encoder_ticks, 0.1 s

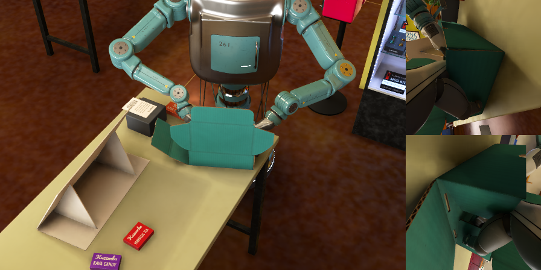R joints 81 43 -96 106 15 -35 -2, 604 -121 29, 79 -16 -59, 14 99 -9, 0, tips 15 34 123, 21 46 123, 4 45 123. L joints 62 39 -64 100 58 -42 -51, 589 93 26, 64 -2 -77, 2 100 -1, 10, tips 12 -36 122, 21 -59 124, 3 -62 125. Torso joints 232. Base. Camera 1859 26 1385, -70 -7 -71, -9 100 -1
2971,2539,954,3257,2216,1649,2025,0,15,34,123,21,46,123,4,45,123,2748,2486,1324,3185,2705,1575,1469,10,12,-36,122,21,-59,124,3,-62,125,232,0,0,2048

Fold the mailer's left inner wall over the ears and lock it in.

2963,2538,956,3254,2206,1650,2028,0,15,57,113,18,28,112,5,39,120,2738,2487,1322,3184,2685,1587,1471,7,14,-39,121,21,-59,124,3,-61,125,231,0,0,2048
